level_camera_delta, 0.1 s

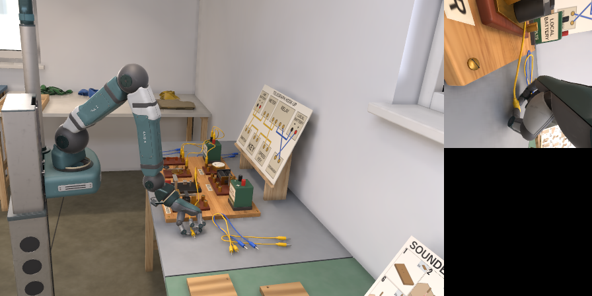R -45 753 1201, 25 79 -56, 93 -3 37, 1, tips 18 34 106, 18 57 107, 7 44 65. Base. Camera 755, 2 33 94, 100 -7 0

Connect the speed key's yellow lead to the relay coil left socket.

R500493500500500500499t501509496i502492497m500500498 B500500500
